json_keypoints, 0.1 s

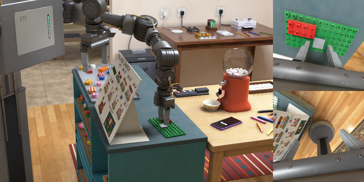R 457 -38 362, 0 0 -100, 0 -100 0, 110. L 583 292 40, 0 0 -100, 79 -61 0, 46. Base. Camera 1295 -1184 803, -47 81 -36, 86 51 2
{"right": {"points": [457.0, -37.5, 482.2, 456.8, 27.4, 362.2, 456.8, -102.6, 362.3]}, "left": {"points": [582.3, 291.7, 160.4, 608.6, 271.5, 40.4, 556.4, 311.5, 40.3]}, "base": [0.0, 0.0, 0.000]}

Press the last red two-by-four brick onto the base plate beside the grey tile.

{"right": {"points": [455.6, -38.0, 482.7, 455.6, 27.0, 362.7, 455.6, -103.0, 362.7]}, "left": {"points": [571.0, 302.2, 181.2, 596.9, 282.4, 61.1, 543.7, 321.9, 61.4]}}
